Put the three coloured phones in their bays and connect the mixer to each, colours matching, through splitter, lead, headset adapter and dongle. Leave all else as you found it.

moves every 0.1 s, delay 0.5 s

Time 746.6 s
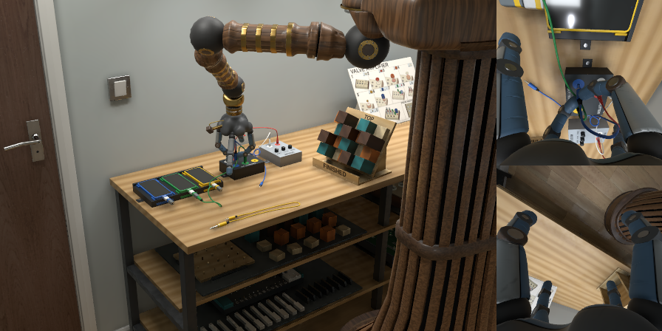C523 R721666810500600500407500462195t500390679i609500679m500609679r391500679e800605742 L487717773502600509401500516006t500512662i631500669m500487662r367500668e471586683

L501513499i496500502
L502514499i496500502
L502512499
hold
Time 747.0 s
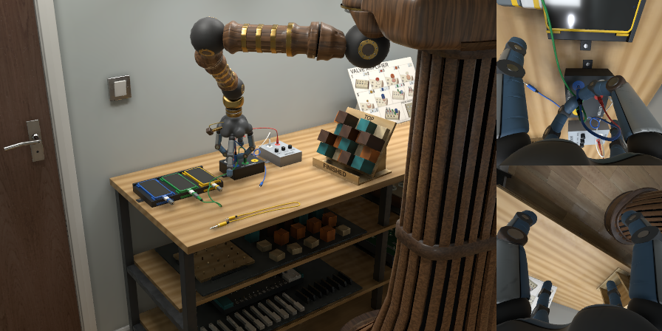C523 R721666810500600500407500462195t500390679i609500679m500609679r391500679e800605742 L487718773502600509401500516006t500512662i624500674m500487662r377500674e471586684

L502508499
hold
hold
hold
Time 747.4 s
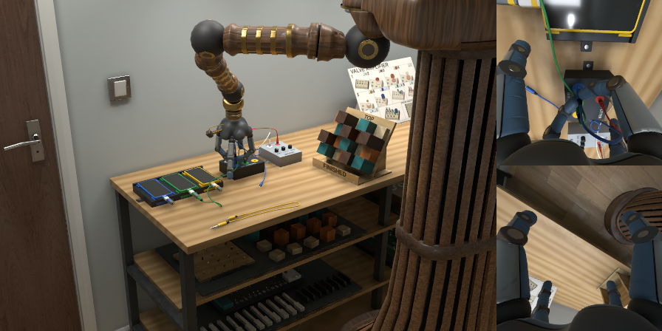C523 R721666810500600500407500462195t500390679i609500679m500609679r391500679e800605742 L486721773502600509401500516006t500512662i618500676m500487662r379500675e471588684

L502503499t500478480i501500499m500533467r498500498
L502499499t500490490i513500493m500519483r488500493
Lt500504498i522500487m500499497r480500487
L502499499t500509501i522500486m500491501r480500486
Lt500509502i517500487m499489502r487500490
Lt500507502i507500494m499490503r494500495
Lt500502501i505500496m500496501r496500496
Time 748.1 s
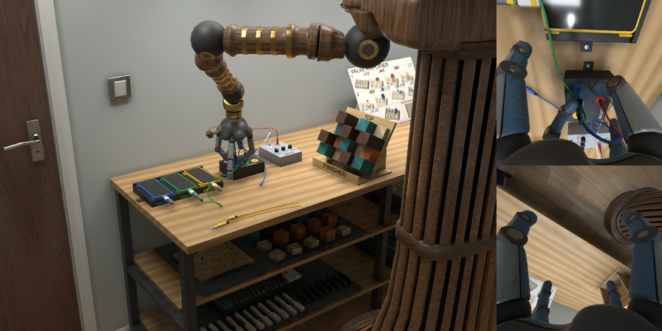C523 R721666810500600500407500462195t500390679i609500679m500609679r391500679e800605742 L486721773502600509401500516006t500512662i617500677m500487662r379500675e471589684

Li505500496m501500500
Lt500499500i504500496m500501500
Lr496500496
L500498499i502500498r497500497
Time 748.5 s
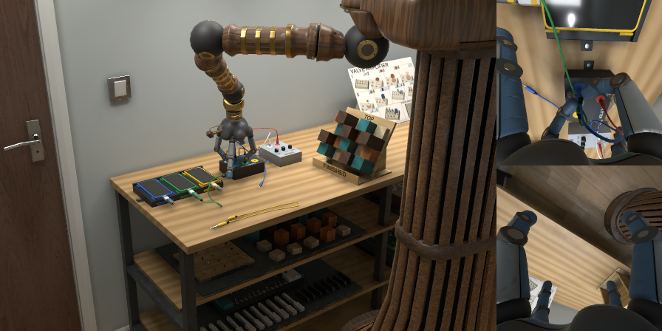C523 R721666810500600500407500462195t500390679i609500679m500609679r391500679e800605742 L487721773502600509401500516020t500520662i641500662m500481662r358500661e471588684

L500490499i504500496
L500481499e501485502
L500478499r497500497e501482501
L501477499e501486499
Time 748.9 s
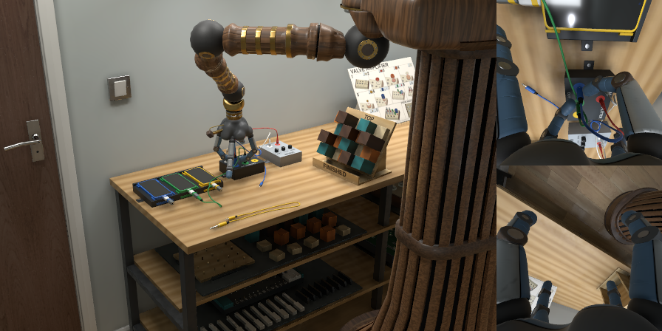C523 R721666810500600500407500462195t500390679i609500679m500609679r391500679e800605742 L487721773502600509401500516025t500522663i645500659m500477663r358500661e471588684

L500473499r497500497
L501469497r497500497
L502463495r494500494
L504461494500499500500i502500498r493500494e503473493
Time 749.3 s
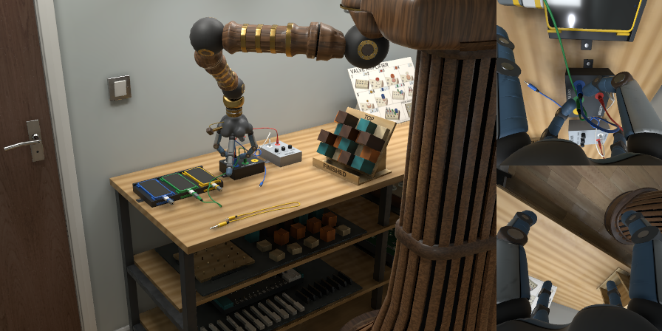C523 R721666810500600500407500462195t500390679i609500679m500609679r391500679e800605742 L487717773502600509401500516025t500522663i644500660m500478663r359500662e471585683

L506472493499493500500i504500496
L508487491498486499500i504500496r497500497
L508495490498483499500r497500497
L508496490498482499500e502492502
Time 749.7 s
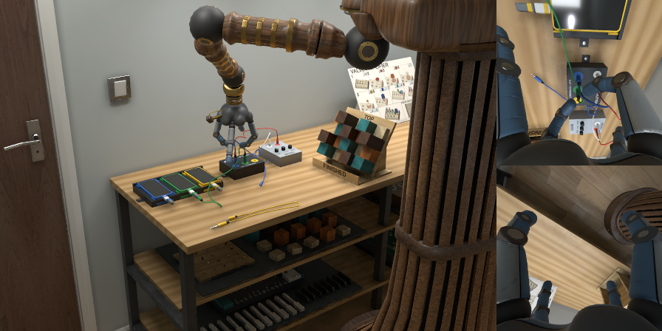C523 R721666810500600500407500462195t500390679i609500679m500609679r391500679e800605742 L487705773501600509401500516025t500522663i644500660m500478663r361500663e471576680

L508496489498481499500r498500498e502492503
L508496489498482499500e502493502
L508496489498482499500
L509496489498482499500
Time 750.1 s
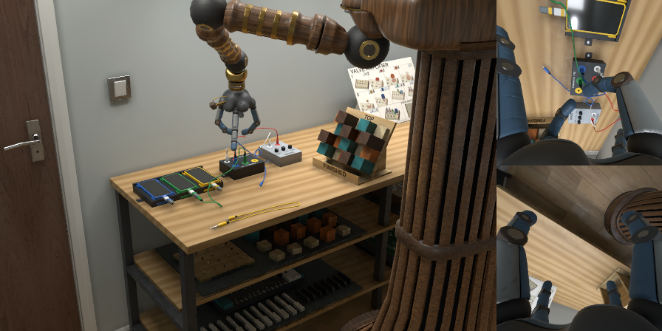C523 R721666810500600500407500462195t500390679i609500679m500609679r391500679e800605742 L490693769500600508400500505025t500522663i643500660m500478663r356500659e472567677

L508495490498482499500e497509493
L508496490498482499500e496513491
L508497490498482499500
L508497490498482499500
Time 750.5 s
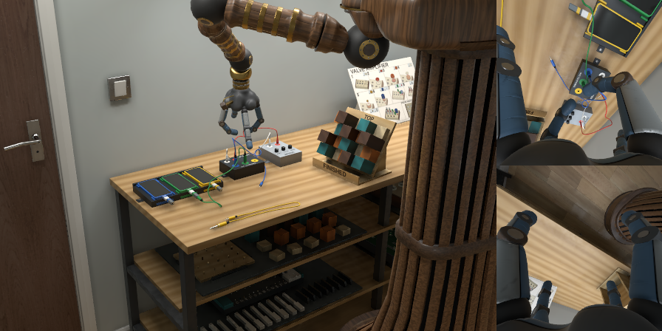C523 R721666810500600500407500462195t500390679i609500679m500609679r391500679e800605742 L493691765500600505403501476025t500522663i643500660m500478663r354500658e473563677

L507499492499482500500
L506502493499482500500
L506504493500482499500e500501502
L505504494500482500500
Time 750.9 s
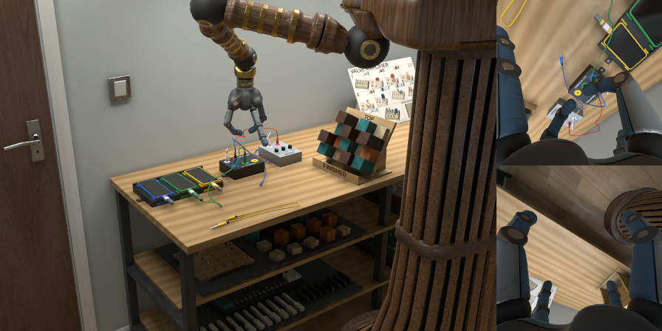C523 R721666810500600500407500462195t500390679i609500679m500609679r391500679e800605742 L497689761500600502414501449025t500522663i643500660m500478663r354500657e473564674

L505503494500482500500
L506503493500482500500
L505503493500482500500
L505504494500482500500e500501502
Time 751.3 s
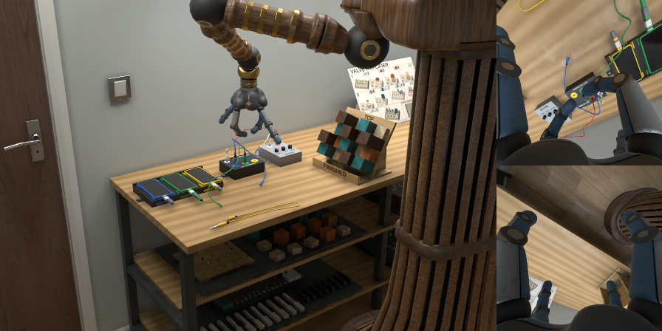C523 R721666810500600500407500462195t500390679i609500679m500609679r391500679e800605742 L500689757500600500432500427025t500522663i643500660m500478663r354500657e473564673

L505504494500482500500
L505503494500482500500
L506503494500482499500
L506503494500482499500
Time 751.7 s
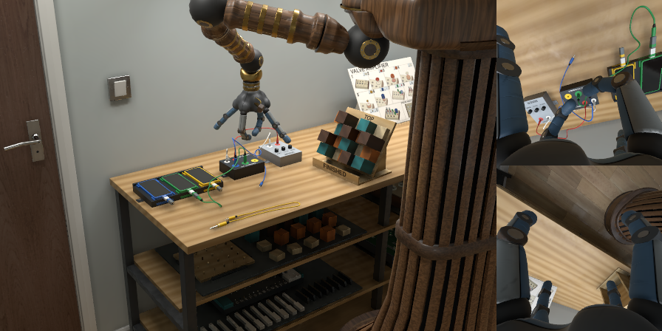C523 R721666810500600500407500462195t500390679i609500679m500609679r391500679e800605742 L502691755500600500455500411025t500522663i643500660m500478663r354500657e473564672

L505504493500482500500e499502499
L505504493500482500500e500502502
L505503494500482500500
L505504494500482500500
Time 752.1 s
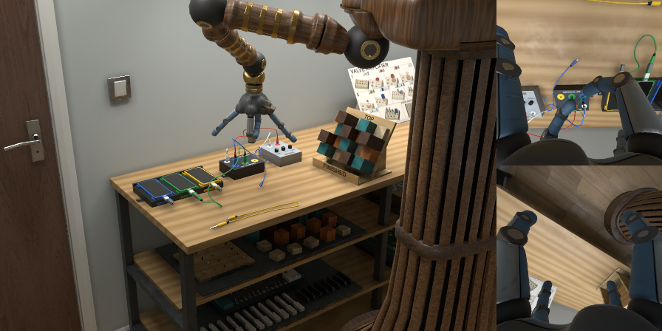C523 R721666810500600500407500462195t500390679i609500679m500609679r391500679e800605742 L504693753500600500482500402025t500522663i643500660m500478663r354500657e472565672

L504507495500482500500
L503510497500482500500
L502512499499482501500e498511507
L502514501499482501500e499512512
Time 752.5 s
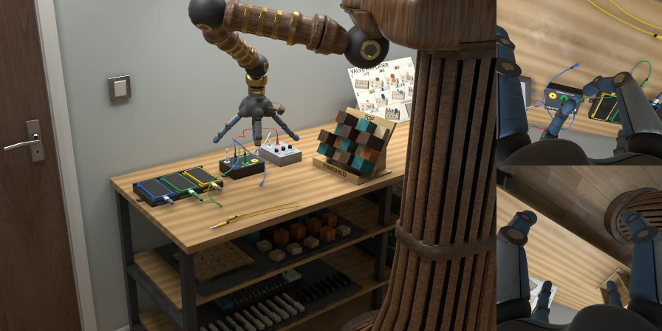C523 R721666810500600500407500462195t500390679i609500679m500609679r391500679e800605742 L507695750500600500511500401025t500522663i643500660m500478663r354500657e472566671

L502516502500482501500
L502516501500482501500
L501515500499482501500
L501515500499482501500
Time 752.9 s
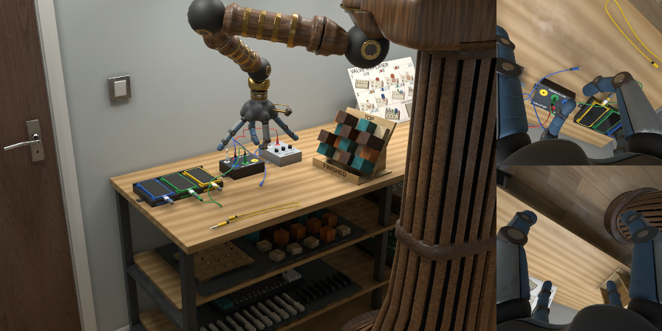C523 R721666810500600500407500462195t500390679i609500679m500609679r391500679e800605742 L509698749500600500539500408025t500522663i643500660m500478663r354500657e471570670

L501516501500483501500e499515507
L502517501500485501500e500516509
L501520500500491501500
L500524499
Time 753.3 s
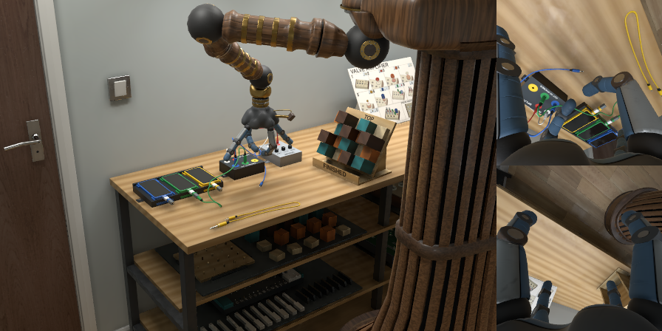C523 R721666811500600500407500462195t500390679i609500679m500609679r391500679e800605742 L509705749499600498563499423025t500522663i643500660m500478663r354500657e470577673

L500526499
L500525498500500500500
L500514499e501510506
L500504499
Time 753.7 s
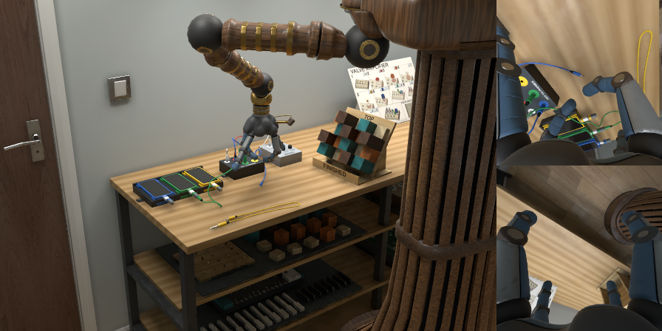C523 R721666810500600500407500462195t500390679i609500679m500609679r391500679e800605742 L510712750498600496581500442025t500522663i643500660m500478663r354500657e470584676

hold
hold
hold
hold
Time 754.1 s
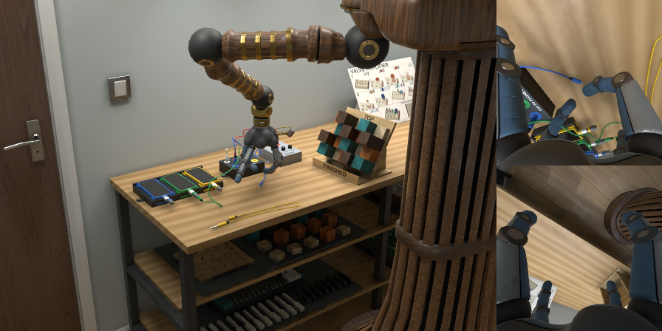C523 R721666810500600500407500462195t500390679i609500679m500609679r391500679e800605742 L510724750498600496583500444025t500522663i643500660m500478663r354500657e470594677

L501504502
L502508504500499500500
L502511505
L501513504
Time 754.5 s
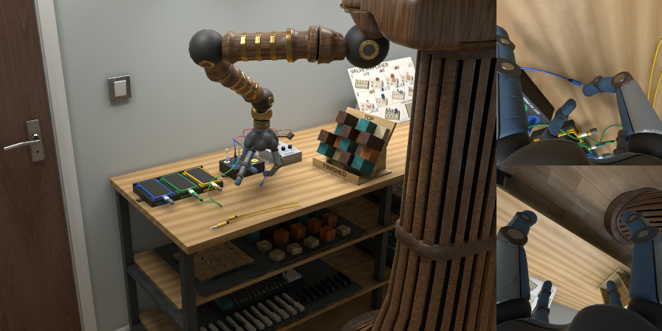C523 R721666810500600500407500462195t500390679i609500679m500609679r391500679e800605742 L510725750498600496583500444025t500522663i643500660m500478663r354500657e470594678

L501514502
L501514500501500501500
L501513499e502509506
L500511499
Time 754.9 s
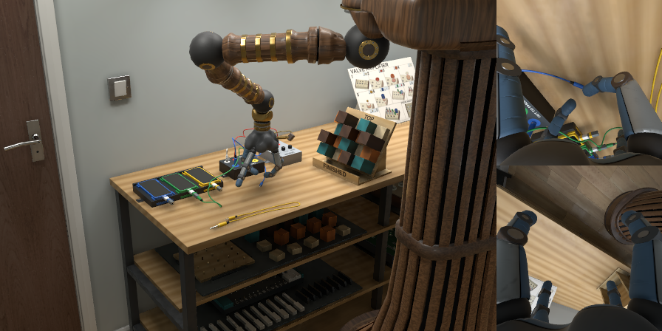C523 R721666810500600500407500462195t500390679i609500679m500609679r391500679e800605742 L510727751498600496583500445025t500522663i643500660m500478663r354500657e470596679

L500507499
L500504499
Li502500498
Li503500497
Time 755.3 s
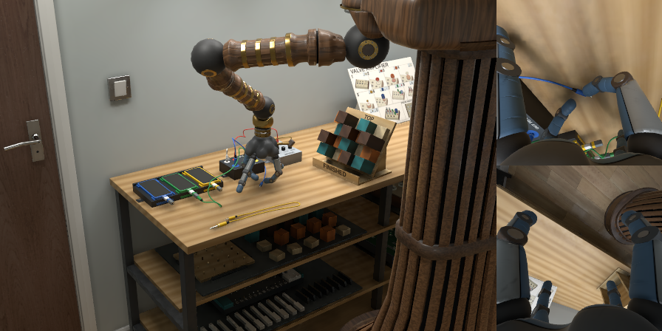C523 R721666810500600500407500462195t500390679i609500679m500609679r391500679e800605742 L511734752497600496583500445025t500522663i643500660m500478663r354500657e471601681

hold
hold
Li504500496
L500501499
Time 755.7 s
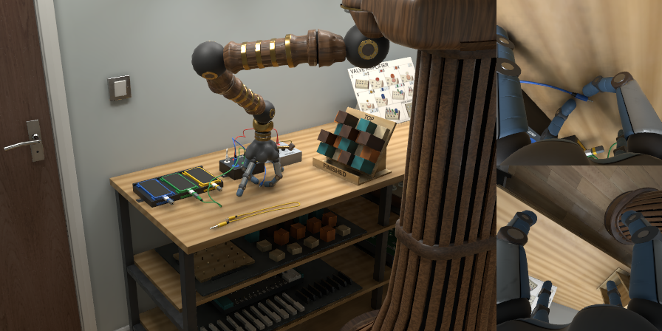C523 R721666810500600500407500462195t500390679i609500679m500609679r391500679e800605742 L511737753497600497583501445025t500522663i644500660m500478663r354500657e472603682

Lt500495500i503500497m500505500
Lt500495500i502500498
Lt500495500m500505500
Lt500495500m500505500
L499502499t500495500m500505500
Lt500495500m500505500
L500501499t500495500m500505500
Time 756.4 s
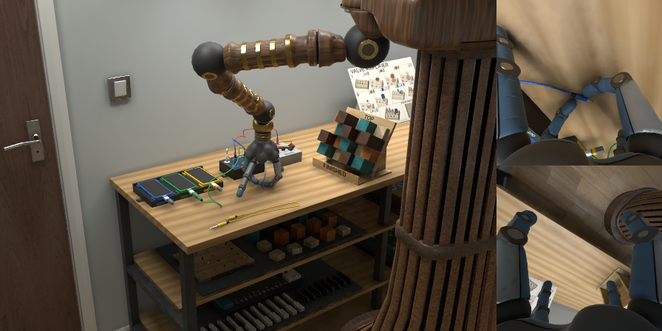C523 R721666810500600500407500462195t500390679i609500679m500609679r391500679e800605742 L511737752498600497583501445020t500519663i644500659m500480663r354500657e472603682

Lt500499499i501500499m500503498r501500501
L500502499t500498497i499500501m500505496r505500504
Lt500496497i498500502m500507495r506500505
Li497500503m500506497r506500505
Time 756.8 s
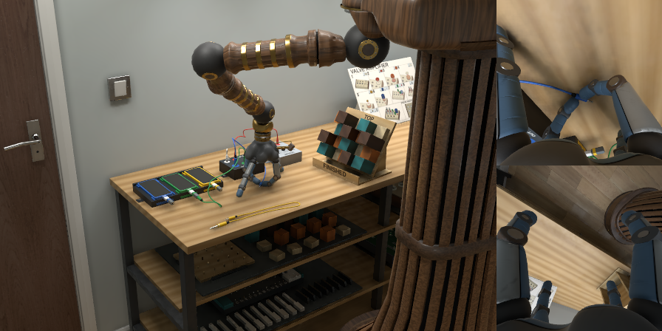C523 R721666810500600500407500462195t500390679i609500679m500609679r391500679e800605742 L510737753498600498583501445008t500513663i644500659m500486663r354500657e472604682

Lr505500504
Li496500503r505500504
hold
hold
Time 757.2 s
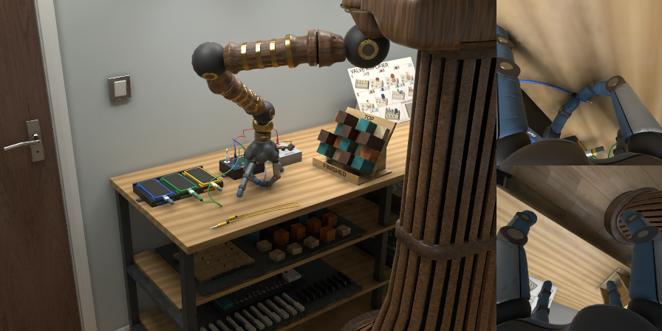C523 R721666810500600500407500462195t500390679i609500679m500609679r391500679e800605742 L510737753498600498583501445005t500512662i644500659m500487662r357500660e472604682

Li493500505
Li492500506r501500501
hold
hold
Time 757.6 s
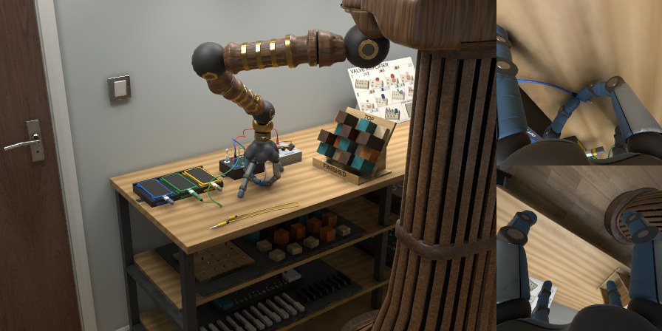C523 R721666810500600500407500462195t500390679i609500679m500609679r391500679e800605742 L511737753498600498583501445004t500511663i644500660m500487663r363500665e472604681

L500498499
L500494498
L500488497
L501482497
L502475495i497500502m500506496r501500500
L502470492t500496497i496500503m500507495r502500501e498476496
L503467489499502499500t500495497i496500503r503500502
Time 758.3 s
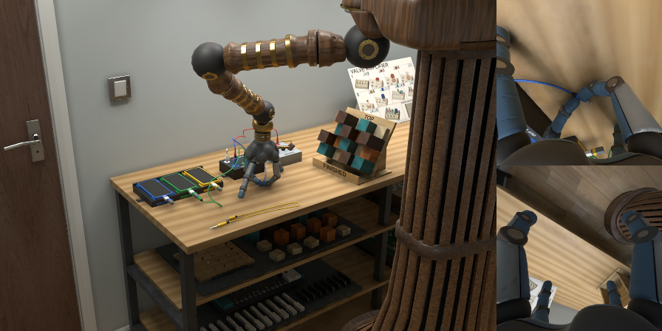C523 R721666810500600500407500462195t500390679i609500679m500609679r391500679e800605742 L511736753498600498584501445003t500511663i641500662m500488663r365500666e471603681

L504466485498506498500t500495496i496500503m499508494r504500503
L506464479498511496500t500494496i495500503m499509494r505500503
L507462474497515495500t500494495i495500503m499510493r505500503e501463483
L508462471496516495500t500493495i495500503r505500503e503462485
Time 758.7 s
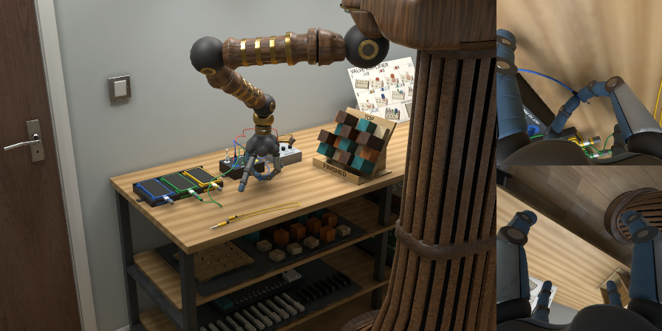C523 R721666810500600500407500462195t500390679i609500679m500609679r391500679e800605742 L511729751497600497583501445003t500511663i636500666m500488663r365500667e471598679

L508462472496516495500i496500503m499511492r504500502e504462483
L507462472496517495500t500492494i495500503m499512491r505500502
L506464472496517495500i495500503m499513490r505500502
L500472473497517495500t500491493m499514490r504500502
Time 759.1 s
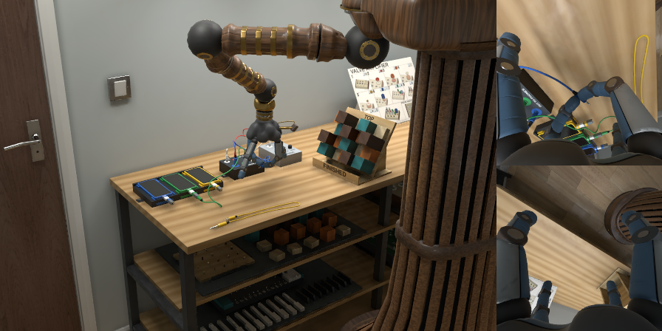C523 R721666810500600500407500462195t500390679i609500679m500609679r391500679e800605742 L513714745499600495578498437002t500510663i631500669m500489663r370500669e470585673

L493481475497517495500i496500502m499514489r504500502
L491485475496517494500i496500502m499515489r504500503e502501470
L491485476497517494500e503506470
L490486475497517494500i496500501r503500502e505498475
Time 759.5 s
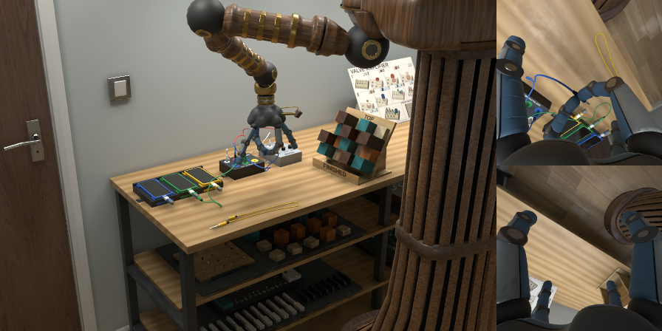C523 R721666810500600500407500462195t500390679i609500679m500609679r391500679e800605742 L516696732504599490559490420002t500510663i625500673m500489663r376500673e472567664

L490485475497517495500
L491485476497517495500
L493486478497516496500
L496491486498510497500
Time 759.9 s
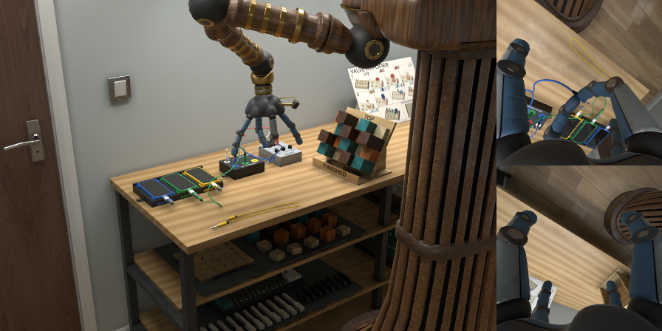C523 R721666810500600500407500462195t500390679i609500679m500609679r391500679e800605742 L515686721508598484535482408002t500510663i620500675m500489663r381500675e474561652

hold
hold
Lt500490492i499500501r501500500
L500500499
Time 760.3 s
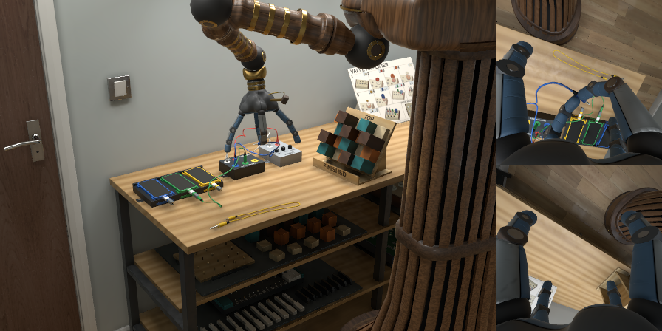C523 R721666810500600500407500462195t500390679i609500679m500609679r391500679e800605742 L510680710511597478508477403002t500510663i616500676m500489663r383500677e477558640

hold
hold
hold
L487504491501508498500
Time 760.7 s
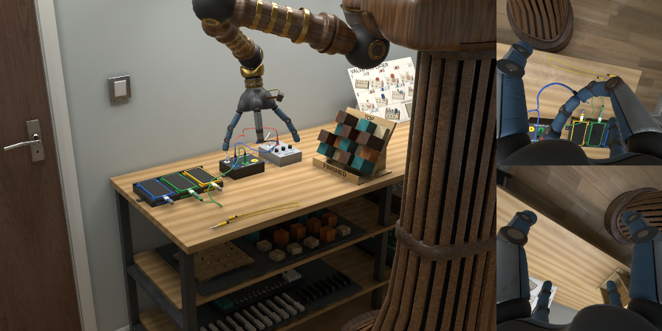C523 R721666810500600500407500462195t500390679i609500679m500609679r391500679e800605743 L509677707511596475498475403002t500510663i616500676m500489663r383500677e478556638

L473509483501515496500e503504483
L468511478501516495500
L468510478501517495500
L469510479501517495500
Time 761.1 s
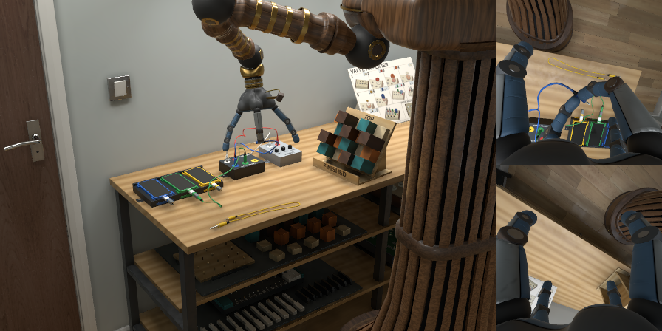C523 R721666810500600500407500462195t500390679i609500679m500609679r391500679e800605742 L509677707511596475499475403002t500510663i615500677m500489663r384500677e478556638

L470510480501517496500e503507486
L470510480501517496500e503504488
L469510481501517496500e502507490
L469514486502515497500e500512492
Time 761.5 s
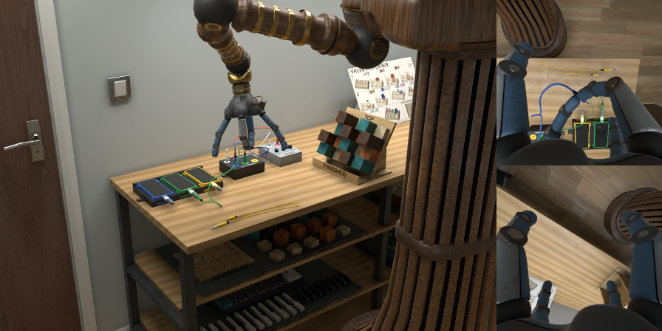C523 R721666810500600500407500462195t500390679i609500679m500609679r391500679e800605742 L498681700513596474477477405002t500510663i615500677m500489663r384500677e479558631

L469519490504513498500e499516494
L468523494504512499500e497518497
L467524496505511500500
L467524498505510500500
